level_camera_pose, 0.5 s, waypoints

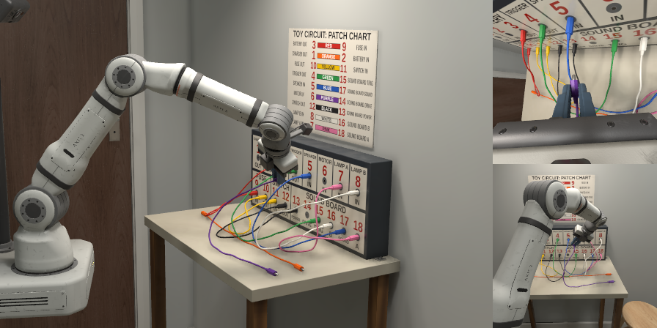R 88 411 1816, 7 75 66, 58 51 -64, 11. Base. Camera 592, 0 20 98, 100 -1 0
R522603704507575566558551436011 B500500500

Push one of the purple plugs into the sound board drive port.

R529627716515573567547554430000
